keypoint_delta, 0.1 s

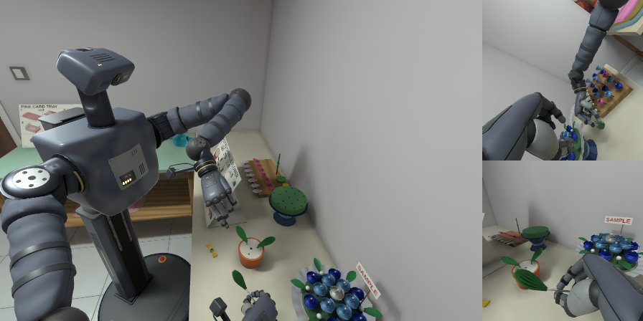R 60 651 307, -17 74 65, 87 -20 46, 0, tips 16 39 123, 17 54 124, 7 45 64, -10 42 57, -22 41 52. L -25 463 420, 45 87 -22, -15 31 94, 16, tips 15 -25 124, 15 -69 125, 6 -43 74, -10 -40 66, -21 -39 59. Base. Camera 802, 2 53 85, 100 -5 0

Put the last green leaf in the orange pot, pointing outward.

R500500500t500502499i500497499m500500500r499500501l501499501 L470538456526488509533481503t500500500i500500500m500500499r500500500l500500500 B500500500
